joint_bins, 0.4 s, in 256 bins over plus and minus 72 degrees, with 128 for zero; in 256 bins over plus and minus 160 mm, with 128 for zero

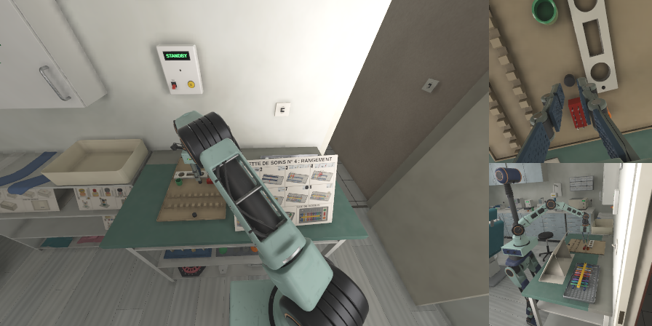R joints -40 57 -14 63 13 61 -64, 572 343 65, 0 0 -100, 100 0 0, 23. Torso joints 420. Base. Camera 2 132 681, 72 -3 -69, -4 -100 0

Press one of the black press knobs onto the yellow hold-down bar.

128 131 129 129 128 125 128 43 128 128 128 128
